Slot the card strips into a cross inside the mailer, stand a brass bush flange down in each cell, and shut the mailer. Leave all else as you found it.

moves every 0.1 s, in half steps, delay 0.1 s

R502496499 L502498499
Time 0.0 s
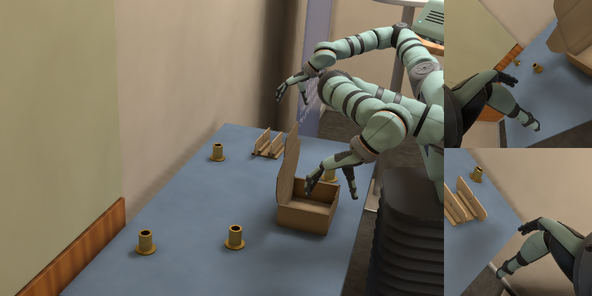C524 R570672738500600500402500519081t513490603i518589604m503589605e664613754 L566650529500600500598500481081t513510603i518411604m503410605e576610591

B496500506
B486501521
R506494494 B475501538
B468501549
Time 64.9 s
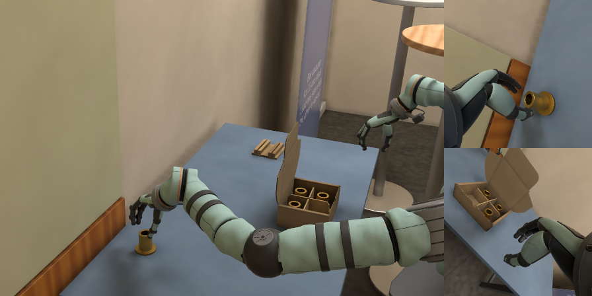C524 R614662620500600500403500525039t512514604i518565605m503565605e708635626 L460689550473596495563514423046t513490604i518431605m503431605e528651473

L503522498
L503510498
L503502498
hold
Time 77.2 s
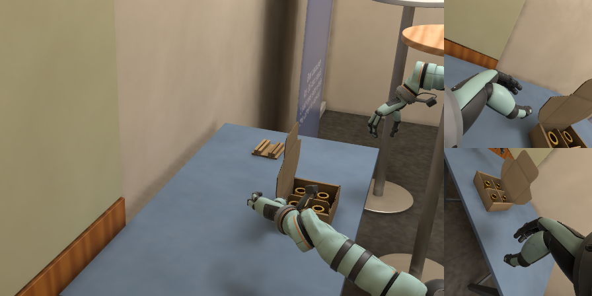C524 R627662645500600500400500491039t512514604i518565605m503565605e713635683 L536667553520526594598500479039t513486604i518435606m503435605e611673468

hold
hold
R492498498494502501500t500501500i500499500 L507498512t500499500i500502499
R483498498488504502500t501506500i499496500m500498500 L514496529t500494500i500504499m500501500
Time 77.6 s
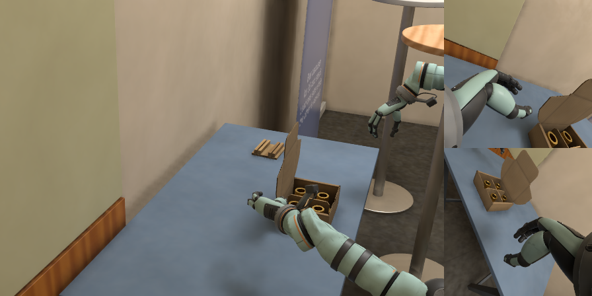C524 R627662645500600500400500491038t512514604i518565605m503565605e713635683 L536667553520526594598500480039t513486604i518435606m503435605e611673468

R474500498481508503500t500502500i500498500 L517496539t500498500i500502500m500502500
R464500497476510506500t500504500i500498500 L519496542t500496500i500502500
R457502497472510507500t500499500i500501500 L517496539t500501500i500500501
R452502497470512508500 L513498527
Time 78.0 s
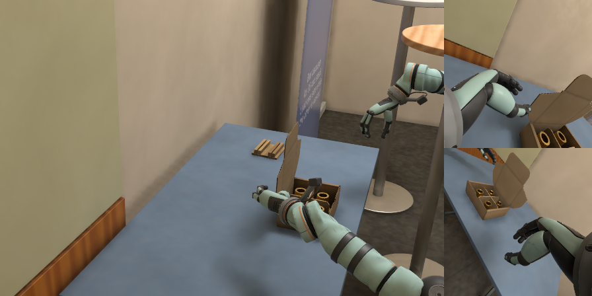C524 R620662644497599484400496497032t513517604i518562605m503563605e709640683 L539667562520526594598500479032t513482604i518438605m503437605e610673470

R450502496468514509500 L508496514
R449502494468514509500
R449502494468512509500
R450504496466512510500e465552483
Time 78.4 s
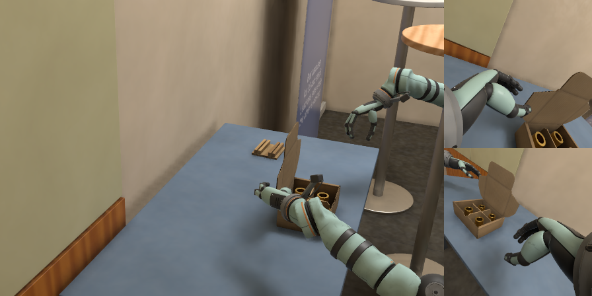C524 R608663643489591461401492508034t513516604i518563605m503563605e703649681 L540667565520526594598500479034t513484604i518438606m503437605e609674472

R450504496465514508500e466552480
R449504494467514507500e467548477
R450504493468514509500
R450504493468514509500
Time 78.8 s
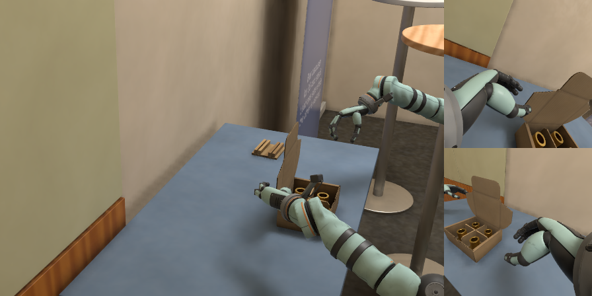C524 R596664641481578440402491520034t513516604i518563605m503563605e696659678 L540667565520526594598500479034t513484604i518438606m503437605e609673472

R451504495468514509500
R450504496468514509500
R449504494468514509500
R450504493465514508500
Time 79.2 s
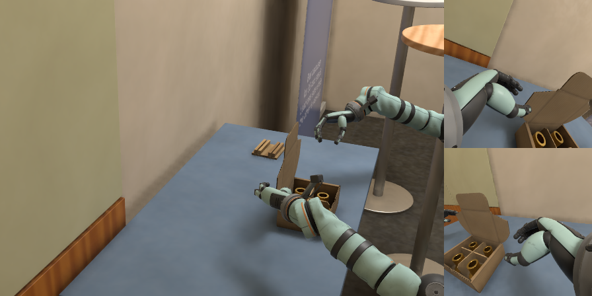C524 R584665640470560425405492532034t513516604i518563605m503563605e689667672 L540667565520526594598500479034t513484604i518438606m503437605e609673472

R450504493465514508500
R452504492470514508500
R458504494474512507500
R465502494476510506500
